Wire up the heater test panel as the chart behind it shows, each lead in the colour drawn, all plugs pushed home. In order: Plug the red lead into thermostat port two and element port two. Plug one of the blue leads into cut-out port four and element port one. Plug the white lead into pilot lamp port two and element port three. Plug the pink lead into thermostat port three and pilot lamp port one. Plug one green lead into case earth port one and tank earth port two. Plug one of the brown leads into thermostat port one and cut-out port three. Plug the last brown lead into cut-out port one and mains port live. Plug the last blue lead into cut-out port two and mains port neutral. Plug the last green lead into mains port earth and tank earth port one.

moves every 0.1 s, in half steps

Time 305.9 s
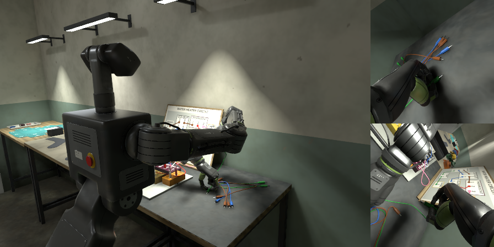C512 R537600557514597522416500554003t517532606i519554608m507545563r490543556l478541551e539560463 L525640521500600500411500545002t517467607i519443608m507456563r490459557l478459551e434574555

Lt500508500i499490500m500500502r500500501l500501501
Lm500500506r500502503l500500503
Lt500502500m500501507r500501506l500501503
Lm500501507l501503504
Lm500500505l501502503
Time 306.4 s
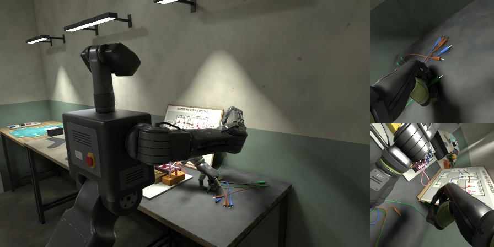C512 R537600557514597522416500554003t517532606i519554608m507545563r490543556l478541551e539560463 L525640521500600500411500545012t518473607i518434608m507457571r490460563l479461556e434574555

Lm500499504r500500502l501501503
Lr500500502
Lr500500502l500500502
L497496497
L496494496
L494492494l500500501
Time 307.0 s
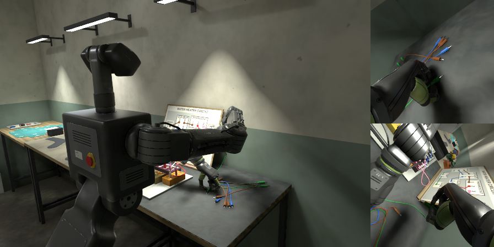C512 R537600557514597522416500554003t517532606i519554608m507545563r490543556l478541551e539560463 L524640521500600500411500545012t518472607i518434608m507456574r490460566l479461559e434574555

hold
hold
Lt500496500i500504500
Lt500495500i500506500
hold
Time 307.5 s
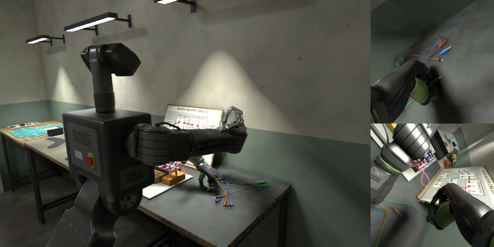C512 R537600557514597522416500554003t517532606i519554608m507545563r490543556l478541551e539560463 L524639520500600500411500545006t518469607i518438608m507456574r490460566l479461559e434573555

Li501506500
Li501506500
Lt500498500i501506500
Lt500497500i501506499
Lt500498500i500501499
